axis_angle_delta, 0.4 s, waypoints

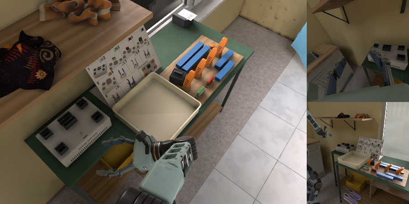R 378 -78 336, 49 79 -37, 85 -53 -3, 91. Base. Camera 65 -89 1095, 47 -27 -84, -49 -87 0

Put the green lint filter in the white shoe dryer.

position: 10.3 -5.7 5.7; rotation: 0.49 -0.51 -0.71 26.9; gripper: 7.9
